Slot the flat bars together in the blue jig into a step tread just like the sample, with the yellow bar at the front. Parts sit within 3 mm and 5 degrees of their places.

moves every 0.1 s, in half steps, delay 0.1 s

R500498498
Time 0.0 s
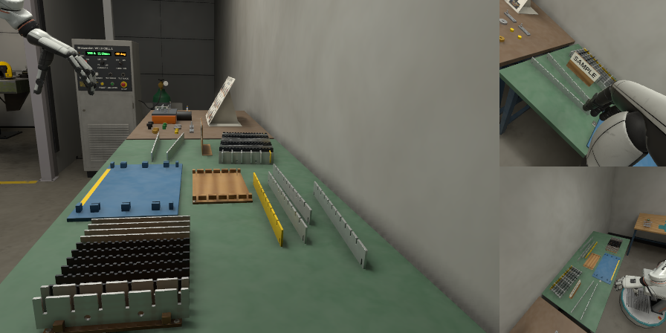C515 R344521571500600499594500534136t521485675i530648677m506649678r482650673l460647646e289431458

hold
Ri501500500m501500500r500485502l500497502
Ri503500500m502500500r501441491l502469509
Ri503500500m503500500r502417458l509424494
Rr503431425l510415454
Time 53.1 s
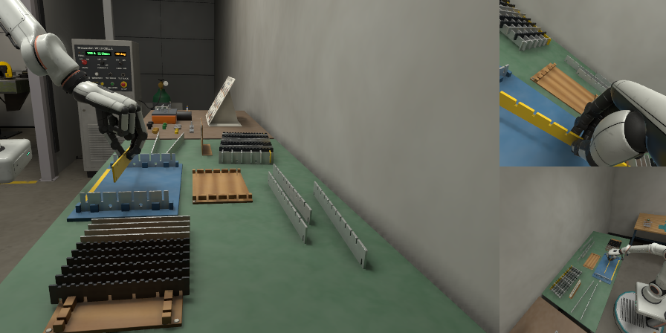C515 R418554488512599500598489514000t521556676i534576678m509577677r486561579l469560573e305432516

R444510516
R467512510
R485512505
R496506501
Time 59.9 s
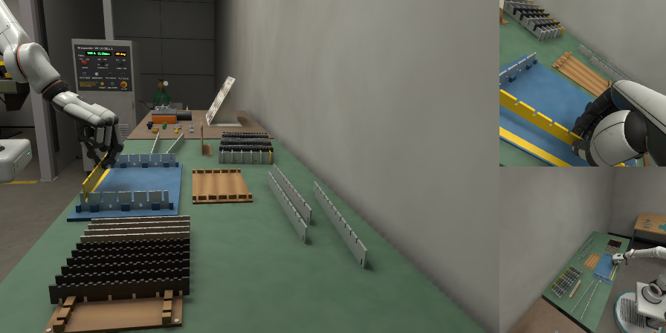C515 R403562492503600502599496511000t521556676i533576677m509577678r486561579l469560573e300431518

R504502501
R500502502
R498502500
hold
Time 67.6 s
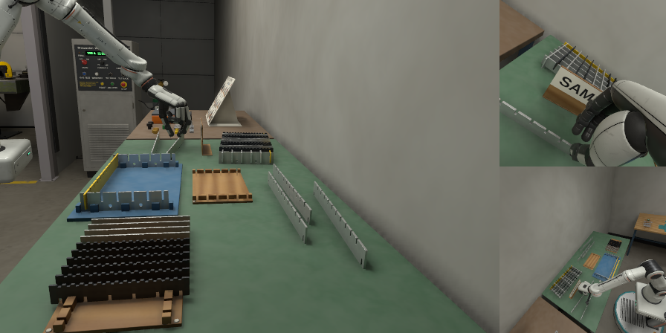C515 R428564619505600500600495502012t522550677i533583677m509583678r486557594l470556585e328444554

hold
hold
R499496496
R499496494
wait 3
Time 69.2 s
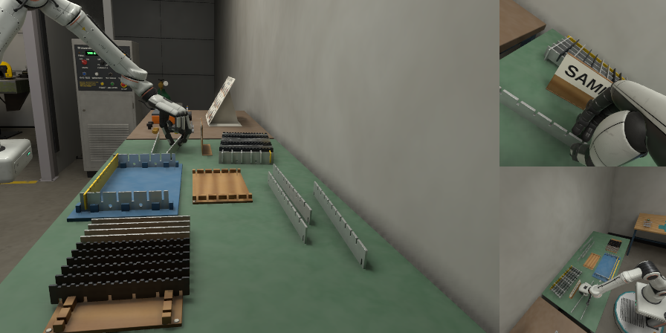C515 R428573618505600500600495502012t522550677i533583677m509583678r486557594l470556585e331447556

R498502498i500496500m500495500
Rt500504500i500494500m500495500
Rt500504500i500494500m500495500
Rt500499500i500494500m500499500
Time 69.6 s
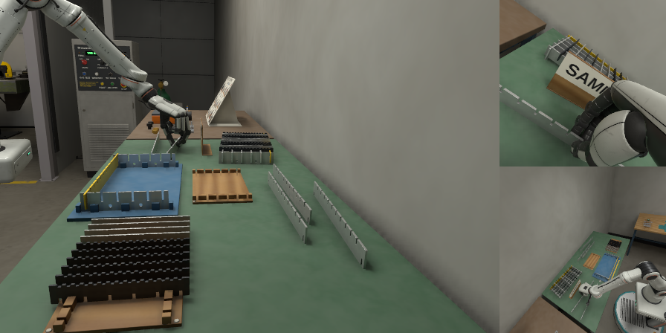C515 R428574618506600500600494503003t522554677i534579678m509578678r486557594l470556585e331447557

R499498496t500506498i499498498m500498498r500500499l500500499
Rt501513495i498496497m499495497r500500496l500500496
Rt502519493i498495497m499493496l501500496
Rt502517494i498493497r500500496l501501496
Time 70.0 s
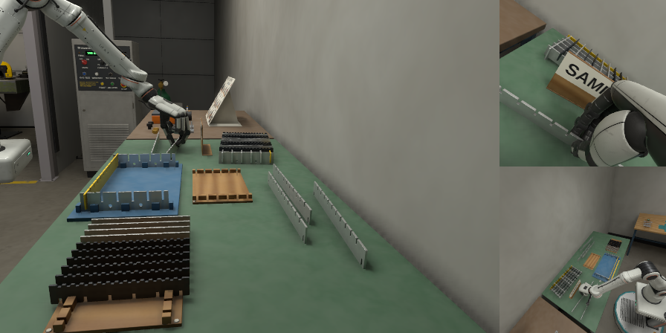C515 R428574618505600500600494502000t521555676i534576678m509576678r486557592l470556583e331447557

Rm500492496r500500496l501501496
R500494498r500500496
R500484498r500501496l500501497
R501468496r500501496l500501497
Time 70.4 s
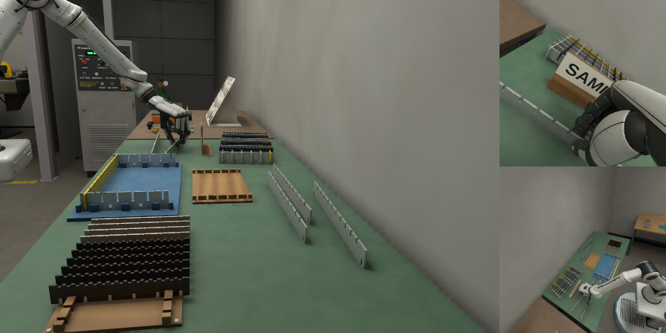C515 R428574618506600500600494502000t522556676i533577678m509576677r486557586l470557578e331447556

R509450480
R520438462t501515495r499501497l500501497
R536436439500498500500
R546440425r499502498l500501498
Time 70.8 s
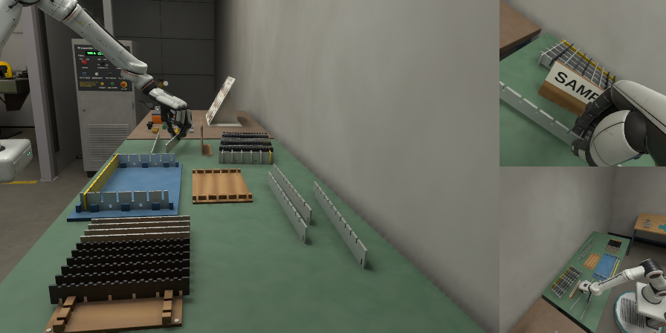C515 R430565614506600500600494502000t522556676i533577678m509576677r486558582l470558575e329444552

R548444416
R546446415500498500500
R545448413m499493497r500502498
R545448409500498500500
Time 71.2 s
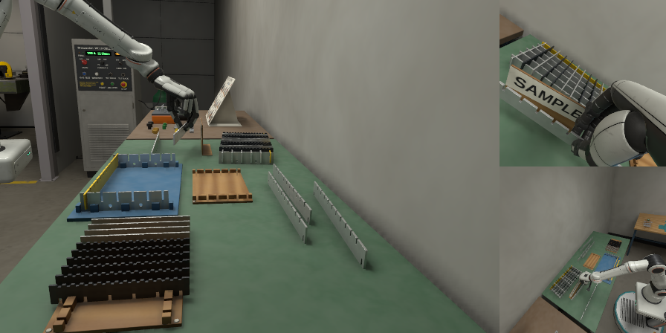C515 R440553597506600500600494504000t522556676i533577678m509576677r486559581l469559573e327440543

R542450405
R536456404500498498500
R529470399
R524486392500498498500
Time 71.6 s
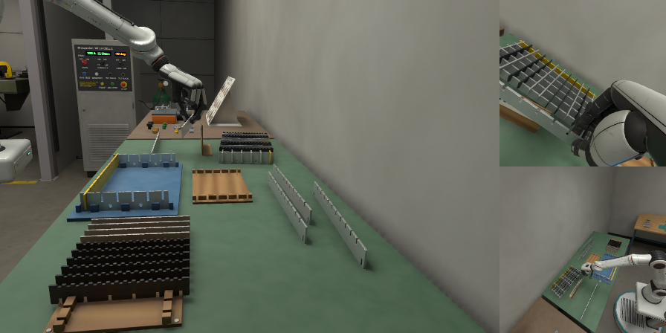C515 R449543577506600501600494506000t522556676i533577678m509576677r486561579l469559573e325438535

R515500388
R503508390500498500500
R489512392
R479512392498498498500
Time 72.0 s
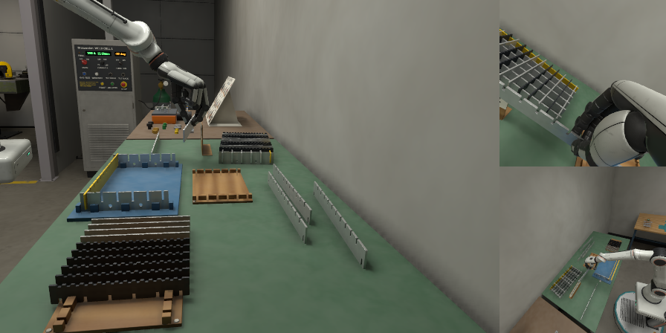C515 R453543554506600501600494507000t522556676i533577678m509576677r486561579l469559573e324436528

R468512400498498498500
R461514407500498500500
R457512416500498500500
R451512419498498500500
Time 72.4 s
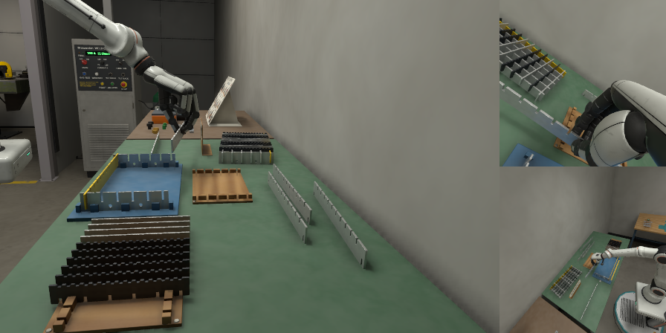C515 R447546533507600502599493509000t522556676i533577678m509576677r486561579l469559573e319434522

R446512424498498500500
R442514425
R436514424500496502500
R429516423
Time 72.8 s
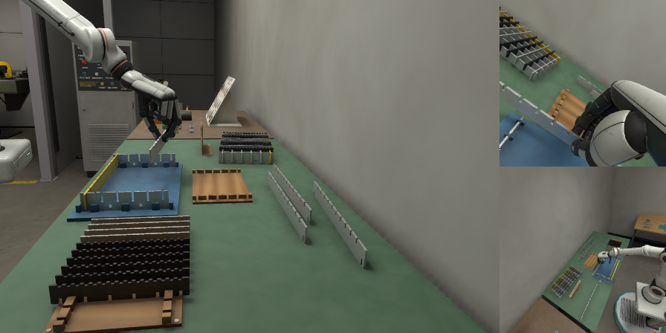C515 R436549516507600501599492510000t521556676i533577678m509576677r486561579l469559573e311433519

R427518424
R428520425498498500500
R438520438
R449522452498498502500
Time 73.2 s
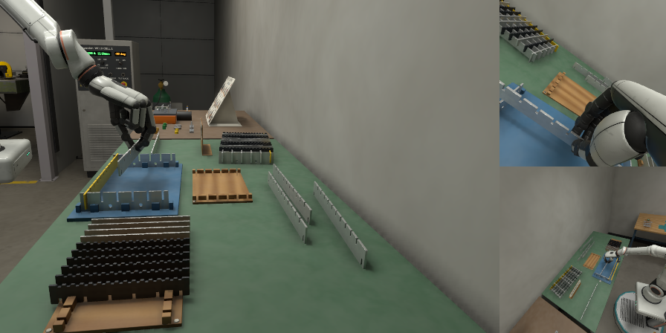C515 R421552500508600502599492512000t521556676i533577678m509576677r486561579l469559573e304431518

R468520471
R483516485
R495508495
hold
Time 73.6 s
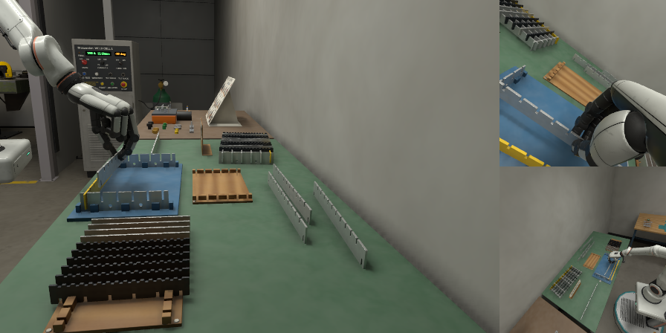C515 R413556493508600502599492513000t521556676i533577678m509576677r486561579l469559573e302431517

hold
hold
Ri499494498m499492496
hold
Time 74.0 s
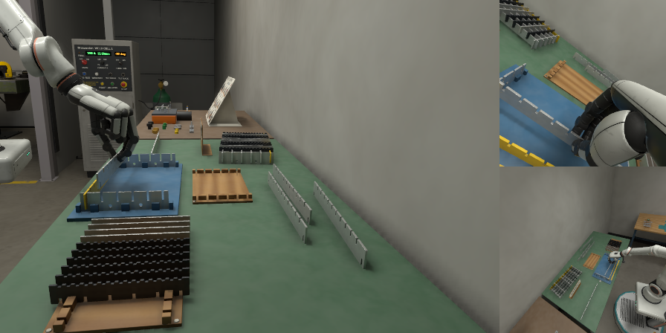C515 R413557493507600501599493513000t521556676i533577678m509576677r486561579l469559573e303431517

R498500502
R499500504
R498500502502498500500
R498498500
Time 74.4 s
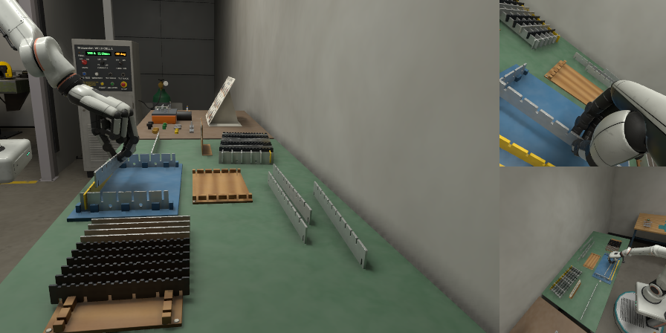C515 R413557493507600501599493513000t522556676i534577678m508576677r486561579l469559573e303431517

hold
hold
R498502498502492502500
R498504498502486502500
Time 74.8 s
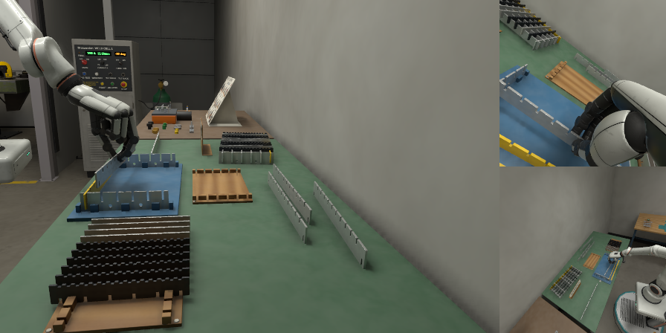C515 R413557493507600502599493514000t522556676i534577678m508576677r486561579l469559573e303431517

R500508498502490500500
R500508498
R498510500
R498510500
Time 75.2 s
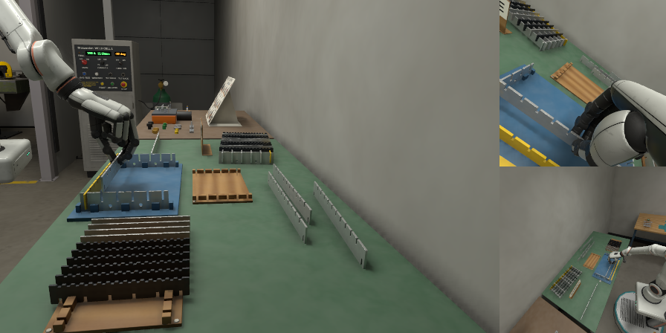C515 R413559493506600504598493520000t522556676i534577678m508576677r486561579l469559573e306432515

R494506501
R492500499
R490500500
R492502499
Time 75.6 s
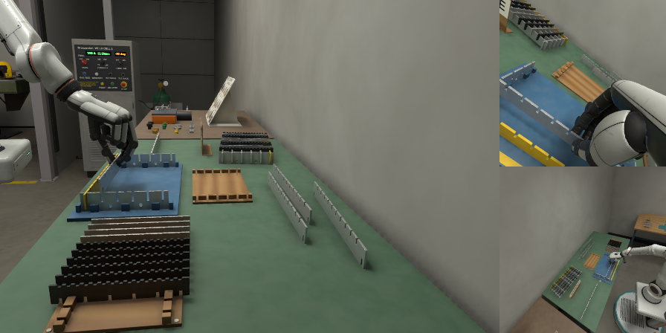C515 R412560493507600504598493520000t522556676i534577678m508576677r486561579l469559573e306432515

R492502499
R494502499
R494502499
R496504501
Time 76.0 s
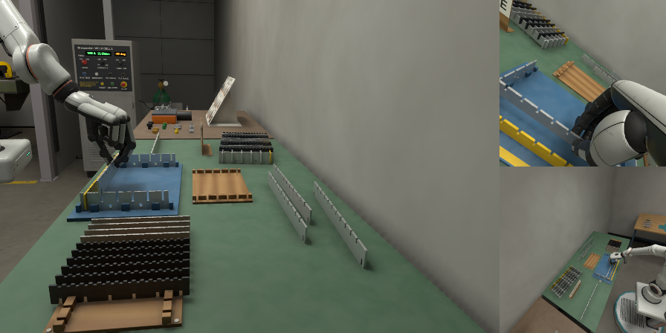C515 R410561493507600504598493520000t522556676i534577678m508576677r486561579l469559573e306432515

R500504500t500515495m500493497
R504504501
R506502501
R506500501
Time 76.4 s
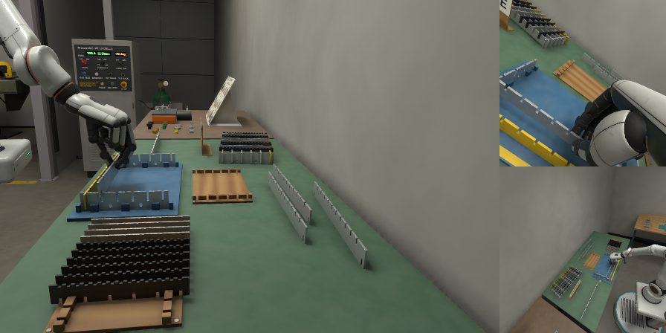C515 R411562493506600504598493520000t521556676i534577678m509576677r486561579l469559573e307432515

R502500502
R498502500
hold
hold
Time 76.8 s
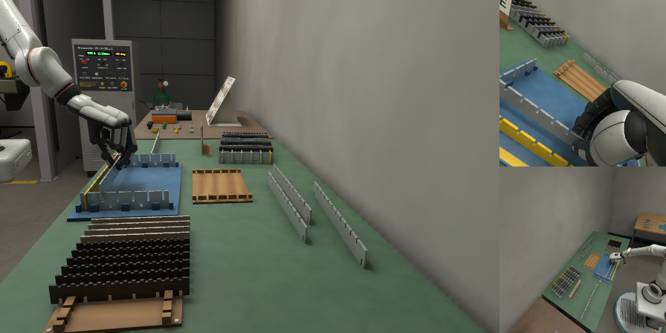C515 R411563493506600504598493520000t521556676i534577678m509576677r486561579l469559573e308432514

hold
R498502500
R496506501500500498500
R494508501499500496500
R496508501
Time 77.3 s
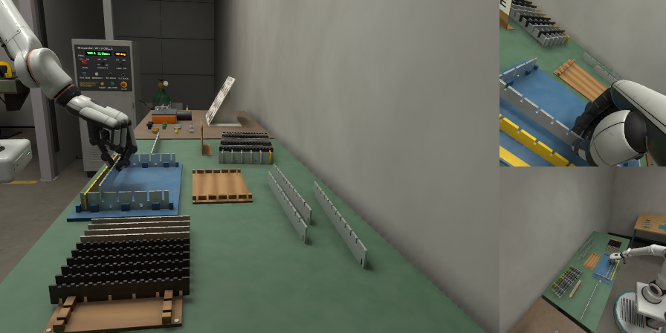C515 R411564493507600504598492520000t521557676i534577678m509576677r486561579l469559573e308432514

R498510500
R498510502
R499504504
R499500504
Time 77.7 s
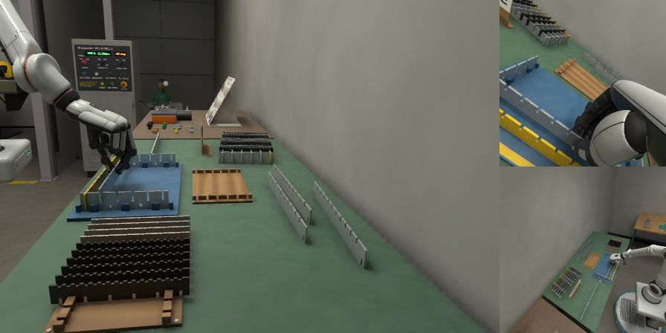C515 R411566493508600504598491520000t521557676i534577678m509576677r486561579l469559573e309432513

R499502506
R499504506
R499506504
R498504500
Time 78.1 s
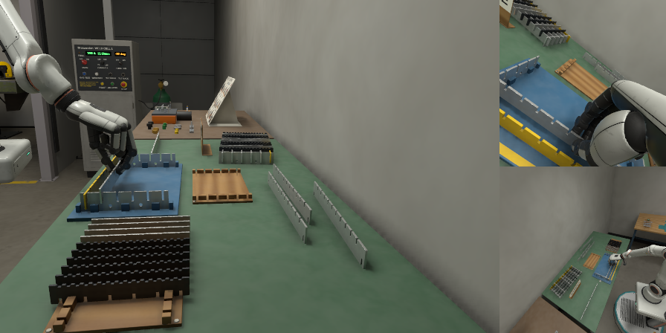C515 R411566494508600504598491520000t521557676i534577678m509576677r486561579l469559573e309432513

R499502496
R499502496
R500504498
R498508500
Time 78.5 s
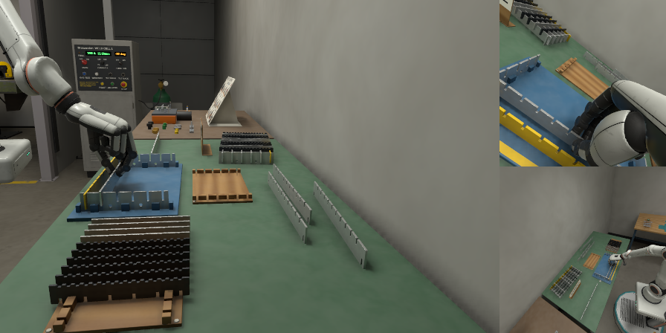C515 R411568494508600504598491520000t521557676i534577678m509576677r486561579l469559573e310433513

R498510500
R498506502
hold
hold
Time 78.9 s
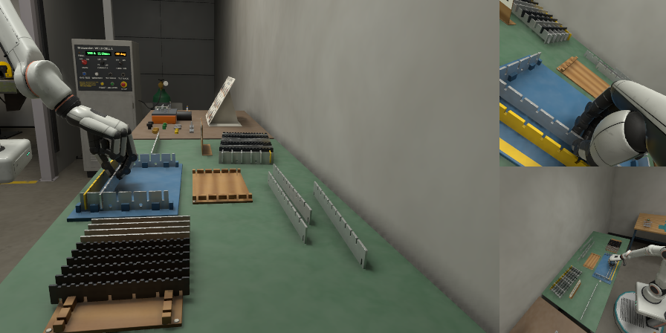C515 R411569494508600504598491520000t521557676i534577678m509576677r486561579l469559573e311433512

R500502500t500513496m499494497
Rt500505498i500497499m500497499
Rt500499500i500501500m500501500
Rt500499500
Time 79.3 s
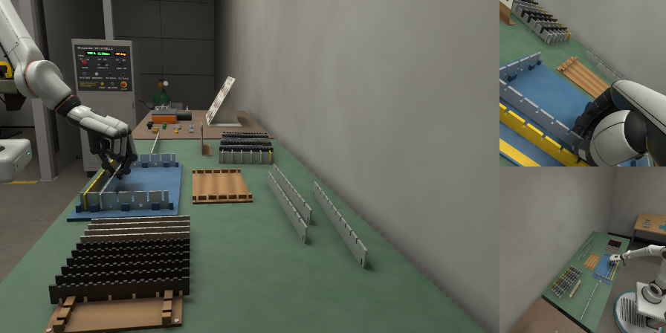C515 R411569494508600504598491520000t521556676i534577678m509576677r486561579l469559573e312433512

R498502500t500499500i500502500m500502500
Rt500498500i500503500m500502500
Rt500496500i500504500m500504500
Rt500496500
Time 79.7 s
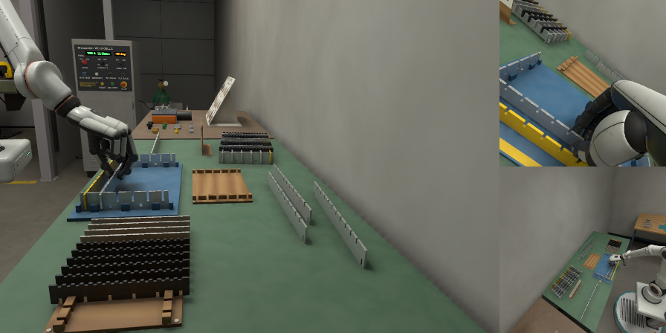C515 R411570494508600504598491520003t521554676i534580678m509578678r486561579l469559573e312433512

Rt500495500
R498496500
R498486500t500495501
R498472500t500494501
